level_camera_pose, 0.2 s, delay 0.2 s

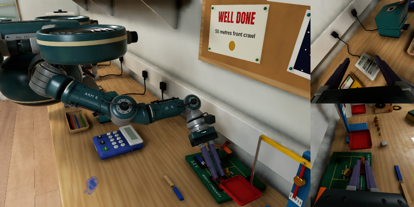R 188 483 550, 32 71 -63, -94 14 -32, 11. L -368 415 1218, 83 55 -4, -31 40 -86, 80. Camera 537, 0 41 91, 100 0 0
R547621388532571437406514468011 L408604555583555496469540414080

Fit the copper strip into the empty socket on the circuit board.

R547624388532571437406514468000
